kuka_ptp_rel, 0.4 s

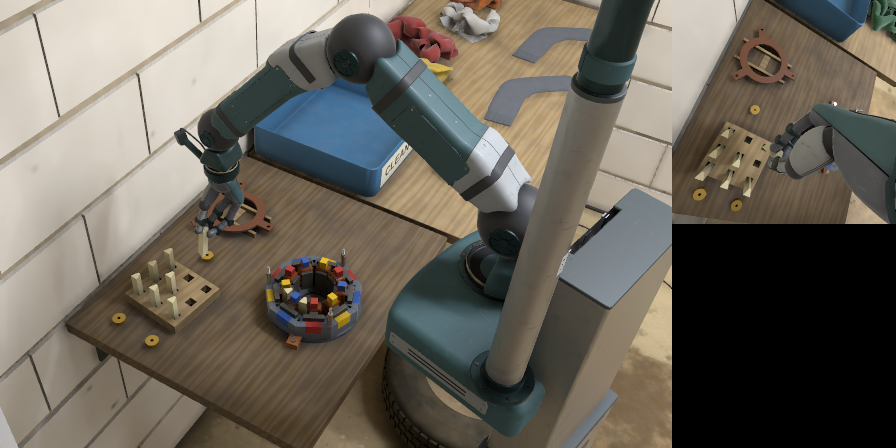R joints -15 48 91 40 112, 599 176 175, 7 60 -80, -8 -79 -60, 7, tips 15 31 125, 25 51 126, 6 55 125. Torso joints 789. Base. Camera -300 812 1214, 48 -55 -68, -72 -70 5

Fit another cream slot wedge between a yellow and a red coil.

PTP_REL {A1 1.84, A2 -12.75, A3 25.34, A4 -12.53, A5 31.90}
GRIP(0.0)
